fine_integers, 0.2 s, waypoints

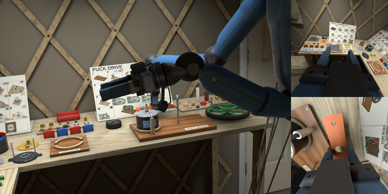R 602 -333 75, 0 0 -100, 45 -89 0, 46. L 481 402 344, 89 41 -20, 42 -91 0, 56. Base. Camera 119 1093 531, 34 -91 -26, -94 -33 -7
60158,-33295,7519,-30556,-7245,-5,4572,48147,40235,34429,-21881,-4800,-17858,5600,0,0,0

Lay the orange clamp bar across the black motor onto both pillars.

59941,-31400,9586,-31051,-4690,-4,3572,48160,40247,34409,-21886,-4798,-17856,5600,-16,-1,-2
